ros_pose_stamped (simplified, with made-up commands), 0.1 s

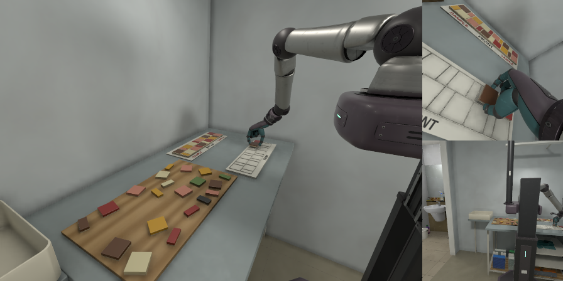R 458 -443 839, 0 0 -100, 100 0 0, 26, tips 16 18 124, 15 74 125, 6 45 63, -10 43 56, -22 42 51. Base. Camera 211 548 1212, 44 -83 -35, -88 -48 2
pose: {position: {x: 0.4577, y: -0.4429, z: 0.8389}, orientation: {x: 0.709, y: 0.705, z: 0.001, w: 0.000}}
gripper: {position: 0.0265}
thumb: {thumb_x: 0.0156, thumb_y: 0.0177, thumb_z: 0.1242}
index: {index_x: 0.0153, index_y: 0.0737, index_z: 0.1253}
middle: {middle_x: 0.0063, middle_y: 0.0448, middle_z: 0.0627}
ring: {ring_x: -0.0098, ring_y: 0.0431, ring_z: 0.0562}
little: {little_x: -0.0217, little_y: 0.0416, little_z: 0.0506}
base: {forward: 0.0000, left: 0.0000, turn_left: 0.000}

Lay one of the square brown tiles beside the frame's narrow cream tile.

pose: {position: {x: 0.4580, y: -0.4408, z: 0.8388}, orientation: {x: 0.709, y: 0.705, z: 0.001, w: 0.001}}
gripper: {position: 0.0115}
thumb: {thumb_x: 0.0165, thumb_y: 0.0296, thumb_z: 0.1222}
index: {index_x: 0.0162, index_y: 0.0615, index_z: 0.1225}
middle: {middle_x: 0.0063, middle_y: 0.0448, middle_z: 0.0626}
ring: {ring_x: -0.0099, ring_y: 0.0433, ring_z: 0.0561}
little: {little_x: -0.0210, little_y: 0.0408, little_z: 0.0512}
base: {forward: 0.0001, left: 0.0000, turn_left: 0.000}
